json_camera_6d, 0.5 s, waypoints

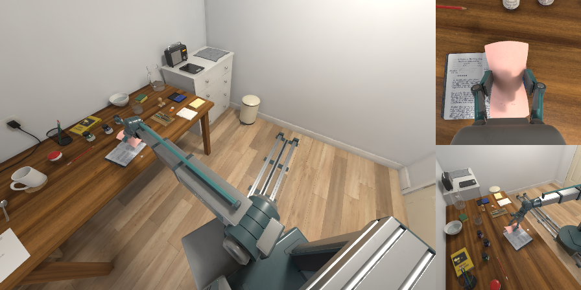R -584 -53 953, -58 28 76, 39 -73 56, 61. Base. Camera 771, 0 -63 -77
{"arm": {"position": [-0.584, -0.053, 0.953], "rotation": [-0.713, -0.624, -0.320, 0.388, -0.731, 0.561], "gripper": 0.061}, "base": [0.000, 0.000, 0.000]}

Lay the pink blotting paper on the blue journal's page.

{"arm": {"position": [-0.591, -0.018, 0.970], "rotation": [-0.716, -0.620, -0.321, 0.383, -0.733, 0.562], "gripper": 0.065}, "base": [0.000, 0.000, 0.000]}
